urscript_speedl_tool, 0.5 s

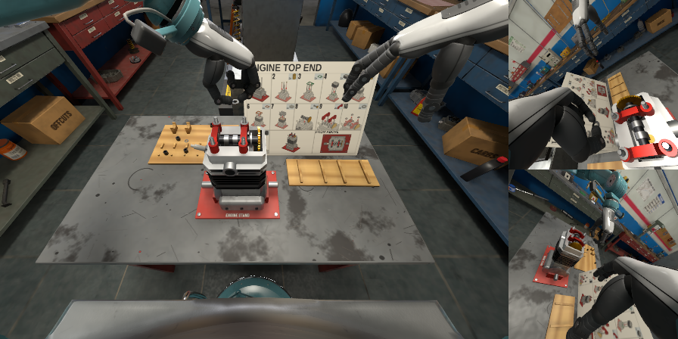R 217 167 251, 0 100 0, -86 0 50, 96, tips 16 -12 123, 21 105 124, 4 106 126. L -38 208 314, 0 100 1, -92 0 -39, 4, tips 18 -33 107, 18 -58 108, 7 -45 65. Base. Head 0 55. Camera 497, 0 82 57, 100 0 0

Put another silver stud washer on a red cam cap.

speedl(in_tool([0.000, 0.000, 0.000, 0.00, 0.00, 0.00]), a=5) # right
rq_move(1) # right
set_thumb([0.000, 0.000, 0.000]) # right
set_index([0.000, 0.000, 0.000]) # right
set_middle([0.000, 0.000, 0.000]) # right
speedl(in_tool([0.155, 0.026, 0.019, 0.00, 0.00, 0.63]), a=5) # left
rq_move(255) # left
set_thumb([0.000, 0.000, 0.000]) # left
set_index([0.000, 0.000, 0.000]) # left
set_middle([0.000, 0.000, 0.000]) # left
set_base([0.000, 0.000, 0.000])
set_head([0.00, 0.00])
